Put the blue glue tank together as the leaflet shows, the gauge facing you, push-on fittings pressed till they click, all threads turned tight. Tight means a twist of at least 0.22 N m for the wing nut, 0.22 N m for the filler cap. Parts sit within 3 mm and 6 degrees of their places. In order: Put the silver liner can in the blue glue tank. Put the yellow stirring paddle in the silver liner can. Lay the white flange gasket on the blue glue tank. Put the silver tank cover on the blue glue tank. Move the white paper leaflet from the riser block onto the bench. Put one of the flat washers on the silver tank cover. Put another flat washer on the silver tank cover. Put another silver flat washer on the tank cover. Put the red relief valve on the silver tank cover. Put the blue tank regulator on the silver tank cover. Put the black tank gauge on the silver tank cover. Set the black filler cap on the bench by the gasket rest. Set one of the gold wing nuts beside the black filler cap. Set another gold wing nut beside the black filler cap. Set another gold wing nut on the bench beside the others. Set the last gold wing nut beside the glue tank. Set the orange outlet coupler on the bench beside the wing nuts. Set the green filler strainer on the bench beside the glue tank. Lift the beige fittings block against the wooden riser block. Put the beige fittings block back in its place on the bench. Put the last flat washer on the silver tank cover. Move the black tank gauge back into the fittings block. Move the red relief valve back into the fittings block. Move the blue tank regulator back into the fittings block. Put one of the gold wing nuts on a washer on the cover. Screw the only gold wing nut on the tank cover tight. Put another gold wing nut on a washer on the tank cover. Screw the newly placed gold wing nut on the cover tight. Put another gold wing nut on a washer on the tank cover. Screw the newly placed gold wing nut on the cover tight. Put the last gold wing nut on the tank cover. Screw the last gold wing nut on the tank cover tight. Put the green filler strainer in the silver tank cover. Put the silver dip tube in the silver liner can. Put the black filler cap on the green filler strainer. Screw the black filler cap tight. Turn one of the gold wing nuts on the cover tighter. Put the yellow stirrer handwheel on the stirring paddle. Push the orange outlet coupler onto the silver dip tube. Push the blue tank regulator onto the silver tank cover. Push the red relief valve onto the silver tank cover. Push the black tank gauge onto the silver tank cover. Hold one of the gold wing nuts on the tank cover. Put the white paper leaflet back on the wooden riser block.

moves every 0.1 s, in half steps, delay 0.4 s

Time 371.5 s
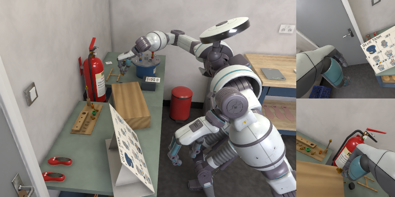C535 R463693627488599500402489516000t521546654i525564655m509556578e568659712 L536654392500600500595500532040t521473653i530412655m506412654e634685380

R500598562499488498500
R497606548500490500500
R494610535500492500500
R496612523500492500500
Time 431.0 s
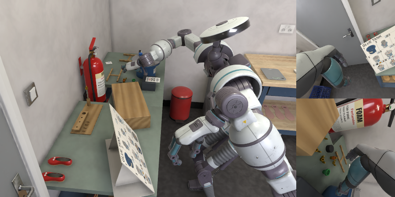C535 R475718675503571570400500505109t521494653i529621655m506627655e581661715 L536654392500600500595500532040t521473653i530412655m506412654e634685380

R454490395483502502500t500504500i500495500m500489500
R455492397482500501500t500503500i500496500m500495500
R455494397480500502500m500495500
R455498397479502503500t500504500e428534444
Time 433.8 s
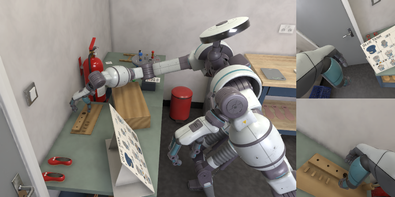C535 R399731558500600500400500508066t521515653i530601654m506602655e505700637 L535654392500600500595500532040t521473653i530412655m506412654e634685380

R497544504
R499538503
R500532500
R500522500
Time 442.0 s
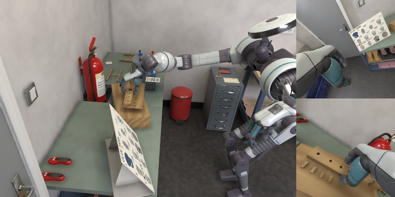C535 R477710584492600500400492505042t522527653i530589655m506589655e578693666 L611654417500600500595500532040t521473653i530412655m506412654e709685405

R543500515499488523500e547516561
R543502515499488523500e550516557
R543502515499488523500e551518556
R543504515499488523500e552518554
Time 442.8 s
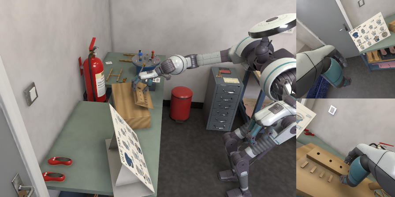C535 R492710590458591494410458489042t522527653i530589655m506589655e597702690 L611654417500600500595500532040t521473653i530412655m506412654e709685405

R527514508497498527500
R525518504496498525500
R524516503496500525500
R525518504494500526500e550544504
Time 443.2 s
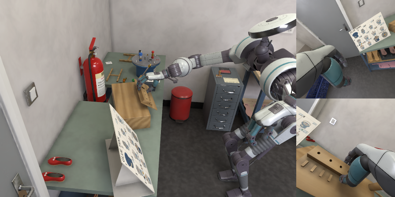C535 R499711593443582490420443484042t523527653i530589655m506589655e608706700 L611654417500600500595500532040t521473653i530412655m506412654e709685405

R523518505495500528500e552546503
R523520505495500528500e554546498
R523520504496500525500e553550492
R515524503496500523500e547546486
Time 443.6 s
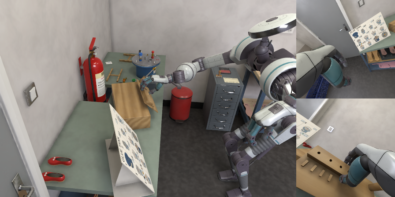C535 R504714593429570487432428486042t523527653i530589655m506589655e618715703 L611654417500600500595500532040t521473653i530412655m506412654e709685405

R507534501498500517500t502540487m500486495e537542484
R500534500498500513500e527532483
R497534499e519526485
R497518499499500503500e509514491
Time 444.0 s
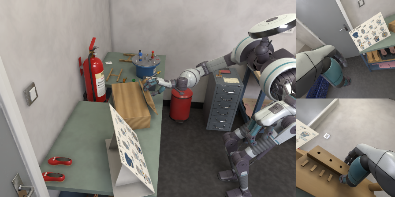C535 R508717594418555484446416489042t524527653i530589655m506588655e629724702 L611654417500600500595500532040t521473653i530412655m506412654e709685405

Re503504496
hold
hold
hold
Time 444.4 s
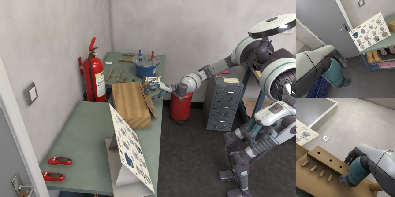C535 R508724594414548483453412490042t523527653i530588655m506588655e635731699 L611654417500600500595500532040t521473653i530412655m506412654e709685405

hold
R498504501503498501500
R498510501505496502500
R498510501
R500506500t501540486i499474492e497496504
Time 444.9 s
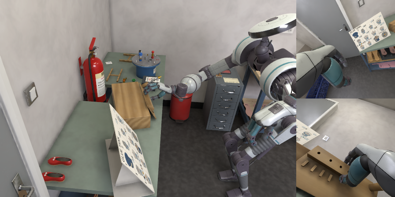C535 R508724594414548483453412490042t523527653i530588655m506588655e636732699 L611654417500600500595500532040t521473653i530412655m506412654e709685405

R500504500
hold
hold
hold
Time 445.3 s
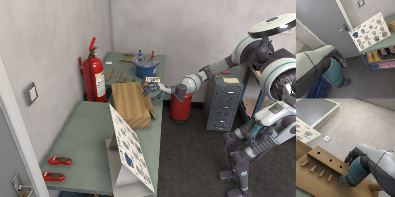C535 R507726594414548483454412487042t523527653i530589655m506588655e636732699 L611654417500600500595500532040t521473653i530412655m506412654e709685405

R500500500
Rt501530492i500480495m500489497
Rt500511498i500493499m500496499
Rt500499500i500501500m500501500
hold
Ri500501500m500501500
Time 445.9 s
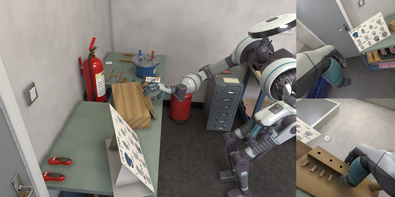C535 R507726594414548483454412488042t523527653i529589655m506589655e636731699 L611654417500600500595500532040t521473653i530412655m506412654e709685405

Rt500500499
Rt500498500i500502500m500503500
Rt500493500i500507500m500507500
Rt499490500i500510499m500509499
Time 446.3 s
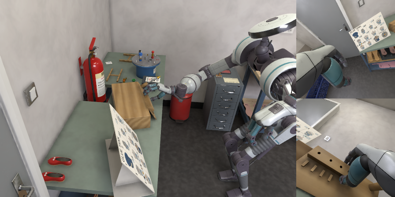C535 R507726594414548483454412487046t523525653i530591655m506591655e636731700 L611654417500600500595500532040t521473653i530412655m506412654e709685405

Rt499494500i500506500m500505500
Rt499498500i500501500
Rm500499500
R502498499
R507494501
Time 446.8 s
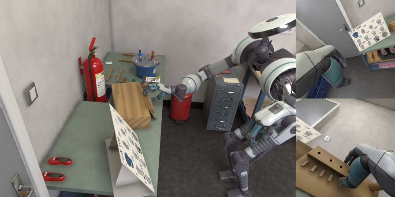C535 R507726594414548483454412487061t522517653i530599654m506598655e636731700 L611654417500600500595500532040t521473653i530412655m506412654e709685405

R515492503t500501500
R521490505
R521490505
R513492502
hold
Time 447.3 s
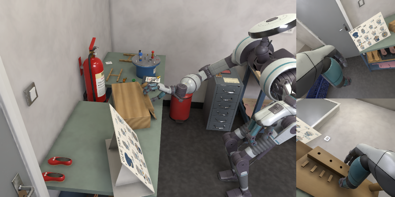C535 R508725594414548483454412487061t522517653i530598655m506598655e636731700 L611654417500600500595500532040t521473653i530412655m506412654e709685405

hold
R500500500
R503498501
R513486502
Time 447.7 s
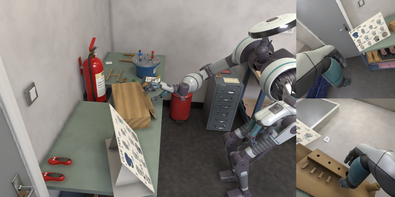C535 R511723595414548483454412488061t522517653i530598655m506598655e638730702 L611654417500600500595500532040t521473653i530412655m506412654e709685405

R520472503t500502500i500498500m500498500
R518464504501500493500t500501500i500499500m500499500e487468523
R511466503502500483500t500509499i500494499m500497499
R503470501504502475500t499501500i500499500m500499500
R500476496504502470500t500501500i500499500
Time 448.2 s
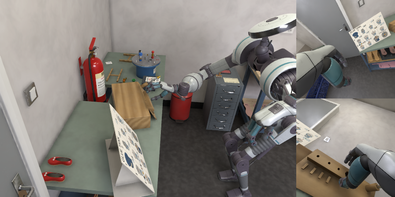C535 R512723595414548483454412487061t522518653i530598655m506598655e638730702 L611654417500600500595500532040t521473653i530412655m506412654e709685405

R497476495505500468500t500510499i500493500m500495500
R496476497505500468500t500501500i500499500m500499500
R497476499505500468500t500505500i500496500m500498500
R496476497505500468500t500495501i500503500m500501500e448450501
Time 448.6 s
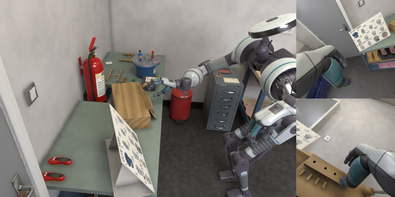C535 R515716596419556484445417487052t522523653i529594654m506596654e634722707 L611654417500600500595500532040t521473653i530412655m506412654e709685405

R494478497505500468500e446450497
R489482497505500468500e447456490
R484488495505502468500t500498500e449464482
R477492495505500468500e448468476
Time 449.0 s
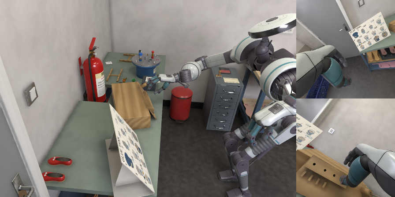C535 R515713595431571486430430484046t522526653i529592654m506593654e624713708 L611654417500600500595500532040t521473653i530412655m506412654e709685405

R471496493506500469500e448470471
R469500494506500469500
R468498492506500469500
R469500494508500468500
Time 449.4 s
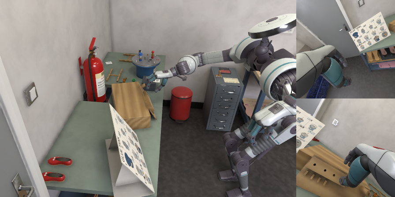C535 R514710595451587490415450482051t522522653i529594654m506594654e613704706 L611654417500600500595500532040t521473653i530412655m506412654e709685405

R468498492506500469500
R468500492506500469500
R472504495505500472500
R477510495505500477500
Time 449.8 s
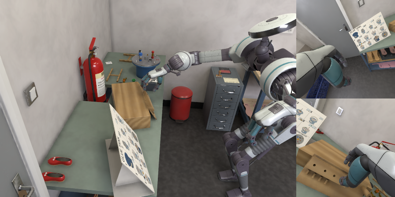C535 R510710594469595493407468481052t521522653i529594654m506594654e603699700 L611654417500600500595500532040t521473653i530412655m506412654e709685405

R485522497503500485500
R491528500
R498524501
hold
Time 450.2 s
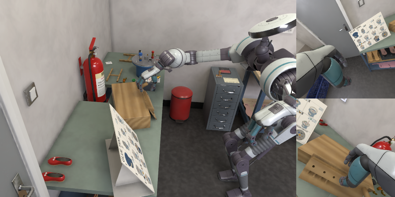C535 R504710592491600498403490479052t521522653i529594654m506594654e593694691 L611654417500600500595500532040t521473653i530412655m506412654e709685405

hold
hold
R500508500502500499500e499496503
R498518501e501500502
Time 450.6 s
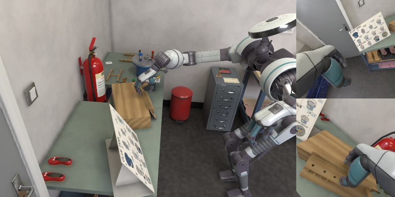C535 R502714592500600500402500479052t521522653i529594654m506594654e591695688 L611654417500600500595500532040t521473653i530412655m506412654e709685405

R497522499e503506501
R499522498e504508500
R500514500
hold
